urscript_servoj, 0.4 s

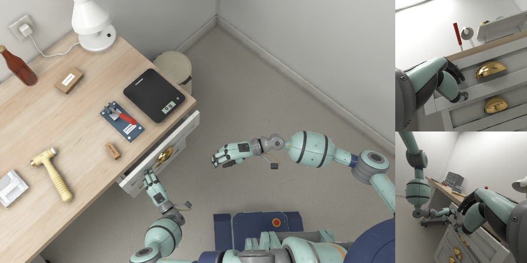R joints 61 3 -84 78 -61 29 126, 415 273 896, -20 57 -80, 0 81 58, 32, tips 15 23 124, 24 70 125, 6 70 126, -10 40 66. L joints 2 63 -63 83 -67 -82 161, 425 550 732, 81 34 -48, -33 -40 -85, 30, tips 15 -23 124, 24 -70 126, 6 -68 125, -10 -40 66. Torso joints 397. Camera 103 382 2031, 37 -2 -93, -3 -100 1
servoj([1.0638, 0.0501, -1.4708, 1.3581, -1.0611, 0.4988, 2.2067]) # right
rq_move(170) # right
set_thumb([0.015, 0.023, 0.124]) # right
set_index([0.024, 0.070, 0.125]) # right
set_middle([0.006, 0.070, 0.126]) # right
set_ring([-0.010, 0.040, 0.066]) # right
servoj([0.0411, 1.0911, -1.0920, 1.4551, -1.1616, -1.4291, 2.8161]) # left
rq_move(174) # left
set_thumb([0.015, -0.023, 0.124]) # left
set_index([0.024, -0.070, 0.126]) # left
set_middle([0.006, -0.068, 0.125]) # left
set_ring([-0.010, -0.040, 0.066]) # left
set_torso([0.397])

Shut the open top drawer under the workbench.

servoj([1.0641, 0.0491, -1.4708, 1.3569, -1.0609, 0.4992, 2.2067]) # right
set_ring([-0.010, 0.041, 0.066]) # right
servoj([0.1507, 1.0630, -1.0306, 1.3798, -0.9423, -1.2918, 2.7958]) # left
rq_move(166) # left
set_index([0.023, -0.071, 0.126]) # left
set_middle([0.005, -0.074, 0.127]) # left
